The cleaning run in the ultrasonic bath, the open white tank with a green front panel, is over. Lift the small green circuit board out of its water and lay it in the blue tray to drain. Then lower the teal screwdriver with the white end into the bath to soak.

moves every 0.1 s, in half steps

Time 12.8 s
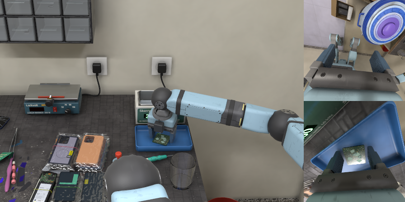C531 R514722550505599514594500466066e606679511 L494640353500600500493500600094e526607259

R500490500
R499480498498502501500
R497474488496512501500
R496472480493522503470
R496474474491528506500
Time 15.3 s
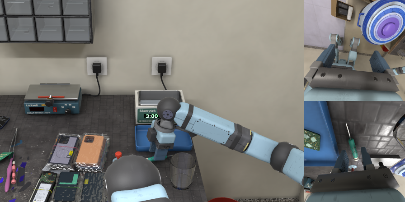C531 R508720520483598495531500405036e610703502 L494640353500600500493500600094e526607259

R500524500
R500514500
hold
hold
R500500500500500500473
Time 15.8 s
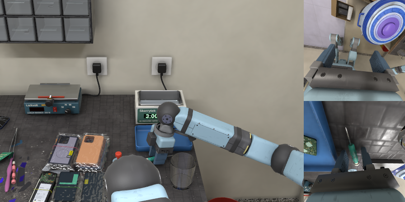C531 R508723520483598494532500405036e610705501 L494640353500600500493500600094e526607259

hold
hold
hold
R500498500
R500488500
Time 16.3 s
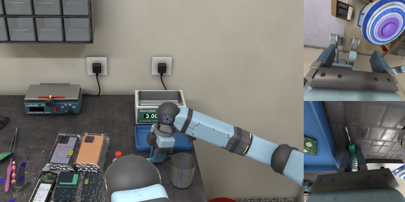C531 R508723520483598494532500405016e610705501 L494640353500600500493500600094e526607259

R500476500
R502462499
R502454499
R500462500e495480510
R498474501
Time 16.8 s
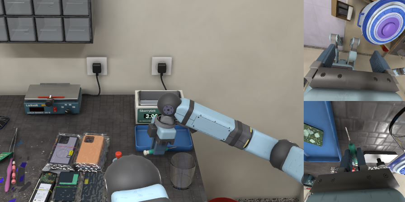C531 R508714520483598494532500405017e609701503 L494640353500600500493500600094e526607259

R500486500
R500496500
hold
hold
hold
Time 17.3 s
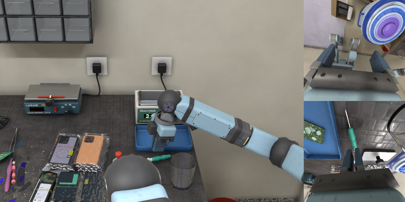C531 R508712520483598494532500405008e609700503 L494640353500600500493500600094e526607259

hold
R504506500500500500528
R510512503
R512514502500498500500
R512514502
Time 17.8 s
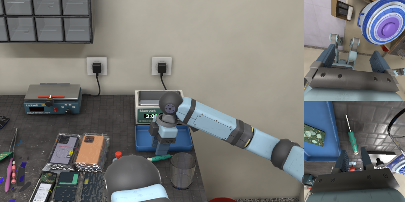C531 R510714520483598494533500406036e610701503 L494640353500600500493500600094e526607259

R512516502
R510520503
R505530502
R502536499
R500528500
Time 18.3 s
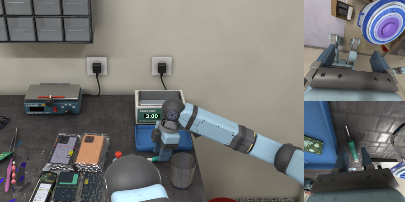C531 R512721520483598494533500406036e613705501 L494640353500600500493500600094e526607259

R500516500
R500508500
hold
hold
R500500500500500500473
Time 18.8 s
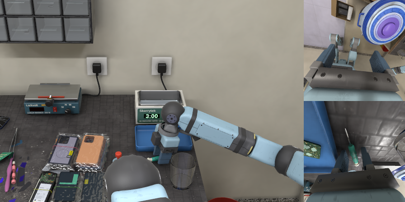C531 R512723520483598494533500406036e613705500 L494640353500600500493500600094e526607259

hold
hold
hold
R500498500
R500490500
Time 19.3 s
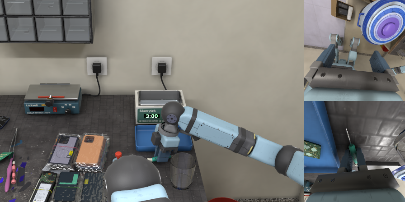C531 R512723520483598494533500406016e613705500 L494640353500600500493500600094e526607259

R500478500
R499462498
R500452500
R500458500e497476514
R500474500e501474514
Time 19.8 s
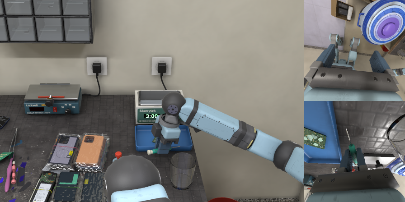C531 R512714520483598494533500406016e612701503 L494640353500600500493500600094e526607259

R500488500
R500496500
hold
hold
R499494513
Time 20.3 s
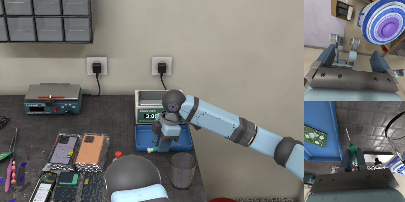C531 R512712520483598494533500406016e612700504 L494640353500600500493500600094e526607259

R499486530500504500500
R496474551500508500500
R497464568502510499500
R495458581502512499500
R496458589503514501500
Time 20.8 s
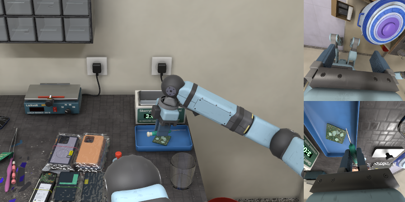C531 R511704536483598496526500403016e608692507 L494640353500600500493500600094e526607259

R495460592504514500500
R494466595504514500500
R493474597503514501500
R494484595502514499500e474430515
R497490574502510499500e481436512
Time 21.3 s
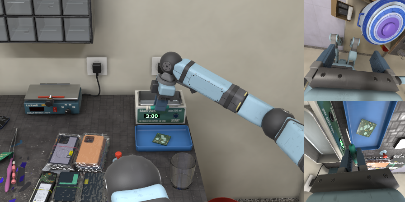C531 R510696562483598499513502401016e601676512 L494640353500600500493500600094e526607259

R499496552503508501500e488450509
R497500542503506501500e487462505
R495500541503504501500
R497500542503506501500
R501504540502506499500
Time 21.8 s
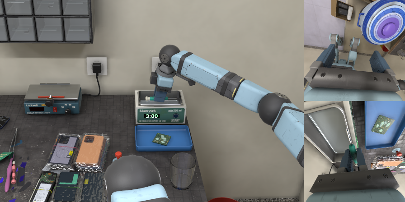C531 R509696574482598502507504400016e596665513 L494640353500600500493500600094e526607259

R498508539500506500500e457520489
R496510538500506500500e447530484
R495512536502504499500e446524483
R496528529502504499500e458516486
R499550520e474520489
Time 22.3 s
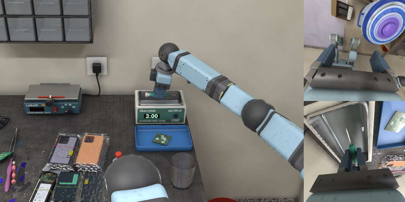C531 R509699584482598503503504400016e584670510 L494640353500600500493500600094e526607259

R500562511e491520493
R500560504e500520494
R500542500
R499526498
R500512500
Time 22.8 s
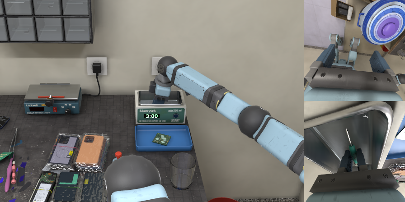C531 R509713586482598504502504400016e582674508 L494640353500600500493500600094e526607259

hold
hold
R500500500500500500511
hold
hold
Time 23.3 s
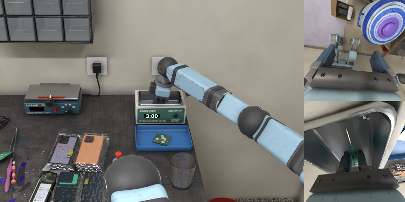C531 R509714586482598504502504400027e582675508 L494640353500600500493500600094e526607259

hold
hold
R500488500
R500472500
R500448500
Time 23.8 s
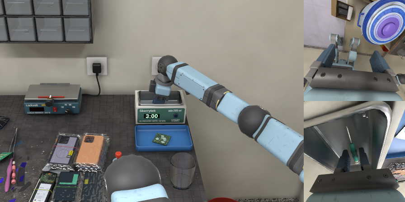C531 R509711586482598504502504400027e582674508 L494640353500600500493500600094e526607259

R499428498500500500540
R503418492500500500540
R509418486500500500540
R512436482500500500540
R514464480500500500540e546476514
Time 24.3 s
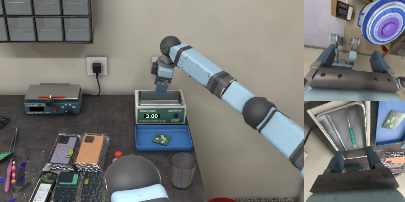C531 R510692584482598504502504400063e586667511 L494640353500600500493500600094e526607259

R513480478500500500527e551474514
R515482477e545484510
R514480475e533500507
R511480474
R514480475
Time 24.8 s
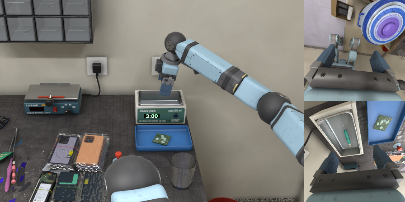C531 R514685577482598504502505400094e597665513 L494640353500600500493500600094e526607259

R514482480
hold
R501498497
hold
hold
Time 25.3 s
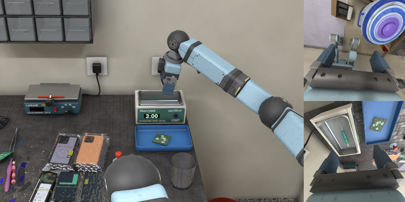C531 R516682574482598504502504400094e598668513 L494640353500600500493500600094e526607259

R500500500
hold
hold
hold
hold
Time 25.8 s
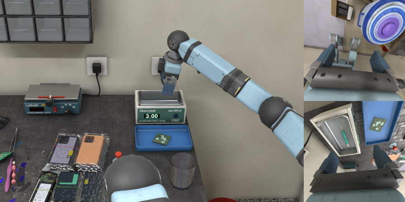C531 R516682574482598504502504400094e598668513 L494640353500600500493500600094e526607259

hold
hold
hold
hold
hold
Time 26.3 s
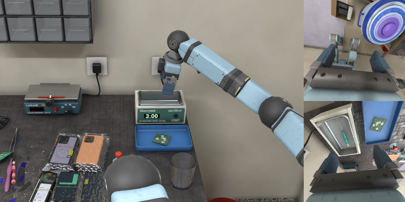C531 R516682574482598504502504400094e598668513 L494640353500600500493500600094e526607259

hold
hold
hold
hold
hold
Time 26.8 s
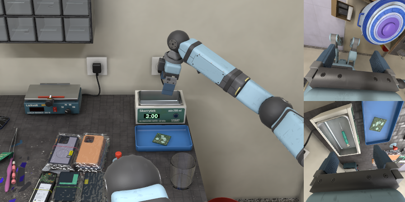C531 R516682574482598504502504400094e598668513 L494640353500600500493500600094e526607259

done
